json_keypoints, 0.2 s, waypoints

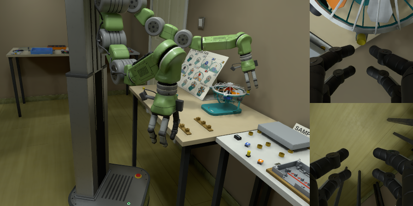R 354 -520 154, 0 0 -100, 34 94 0, 35, tips 19 -26 146, 18 25 147, -18 25 147, -18 -25 146. L 767 143 169, 37 -7 -93, 18 98 0, 21, tips 19 19 147, 18 -18 146, -18 -17 146, -18 17 146. Base. Camera 409 -1166 516, -13 93 -36, 99 15 5
{"right": {"points": [353.8, -520.1, 273.6, 344.6, -545.7, 153.5, 363.6, -493.9, 153.7], "thumb": [18.9, -25.7, 146.1], "index": [18.4, 25.4, 146.7], "middle": [-18.4, 25.2, 146.5], "ring": [-18.4, -24.9, 146.3]}, "left": {"points": [722.5, 151.1, 279.8, 770.8, 162.7, 168.7, 763.6, 122.8, 168.8], "thumb": [18.6, 18.7, 146.5], "index": [18.4, -17.9, 146.4], "middle": [-18.4, -16.8, 146.2], "ring": [-18.4, 16.7, 146.2]}, "base": [0.0, 0.0, 0.000]}

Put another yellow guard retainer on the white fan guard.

{"right": {"points": [351.4, -520.2, 274.2, 342.6, -545.5, 154.0, 361.6, -493.8, 154.3], "thumb": [18.9, -25.9, 146.1], "index": [18.4, 25.8, 146.8], "middle": [-18.4, 25.5, 146.6], "ring": [-18.4, -25.2, 146.4]}, "left": {"points": [720.6, 150.8, 294.5, 769.5, 165.5, 183.5, 761.3, 120.3, 183.4], "thumb": [18.7, 20.3, 146.7], "index": [18.4, -20.2, 146.8], "middle": [-18.4, -19.5, 146.4], "ring": [-18.4, 19.4, 146.4]}, "base": [-0.1, -0.3, 0.000]}
